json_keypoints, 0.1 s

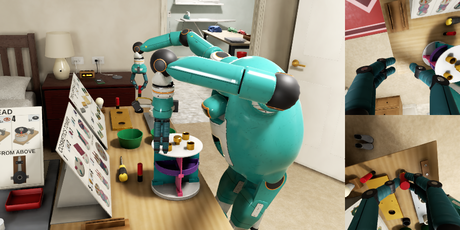R 368 -692 939, -1 0 -100, -98 22 1, 8, tips 0 -12 144, 12 12 146, -12 14 146. L 452 387 1101, 0 -1 -100, -23 -97 1, 29, tips 0 24 146, 12 -23 147, -12 -23 147. Base. Camera 627 1212 1524, -22 -90 -37, -97 23 3
{"right": {"points": [368.9, -691.5, 1059.4, 381.4, -694.9, 939.3, 354.3, -688.7, 939.6], "thumb": [0.0, -11.7, 144.0], "index": [11.5, 12.2, 146.0], "middle": [-11.5, 14.2, 145.7]}, "left": {"points": [451.6, 388.6, 1220.5, 446.4, 363.4, 1100.7, 457.9, 411.4, 1100.3], "thumb": [0.0, 23.6, 145.6], "index": [11.5, -22.8, 146.6], "middle": [-11.5, -22.9, 146.6]}, "base": [0.0, 0.0, 0.000]}

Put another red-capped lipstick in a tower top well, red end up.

{"right": {"points": [365.3, -635.0, 1072.4, 373.3, -636.8, 952.3, 353.7, -632.7, 952.6], "thumb": [0.0, 13.3, 129.3], "index": [11.5, -9.5, 135.1], "middle": [-11.5, -6.6, 135.9]}, "left": {"points": [451.7, 388.6, 1220.4, 446.4, 363.4, 1100.7, 458.0, 411.4, 1100.2], "thumb": [0.0, 23.9, 145.7], "index": [11.5, -22.6, 147.0], "middle": [-11.5, -23.3, 147.1]}}
